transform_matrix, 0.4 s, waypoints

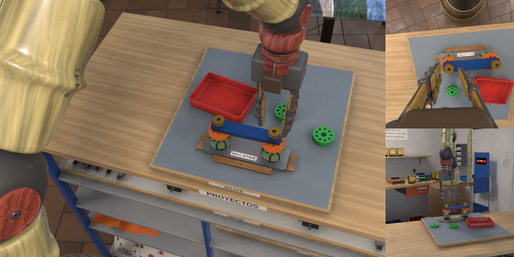R 574 -136 161, -1 0 -100, -6 100 0, 40. Camera 9 -295 868, 53 34 -78, 44 -90 -9
matrix: -0.998 -0.062 -0.005 0.574 -0.062 0.998 0.002 -0.136 0.005 0.003 -1.000 0.161; gripper: 0.040

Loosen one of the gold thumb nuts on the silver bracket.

matrix: -1.000 0.010 0.003 0.576 0.010 1.000 -0.002 -0.137 -0.003 -0.002 -1.000 0.137
